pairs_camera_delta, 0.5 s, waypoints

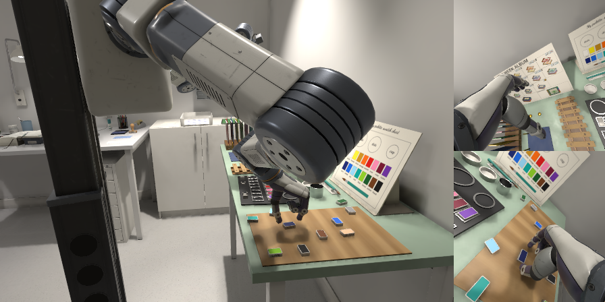R 164 173 694, 3 96 27, 98 -8 18, 25, tips 15 19 124, 15 75 126, 6 43 74, -10 41 66, -22 39 60. L 170 -263 1075, 3 96 28, -94 12 -32, 96, tips 15 12 123, 21 -106 124, 4 -106 125, -13 -107 122, -28 -104 102. Base. Camera 398, -3 -96 -28

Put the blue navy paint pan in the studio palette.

R: position x=+1 y=+12 z=+4 rotation rx=+0.0 ry=-0.1 rz=-0.1 grip=-2 thumb thumb_x=+1 thumb_y=+2 thumb_z=+0 index index_x=+1 index_y=-4 index_z=-1 middle middle_x=+0 middle_y=+0 middle_z=+0 ring ring_x=+0 ring_y=+0 ring_z=+0 little little_x=+0 little_y=+0 little_z=+0 | L: position x=+0 y=+0 z=+1 | base forward=+0 left=+0 turn_left=+0.0
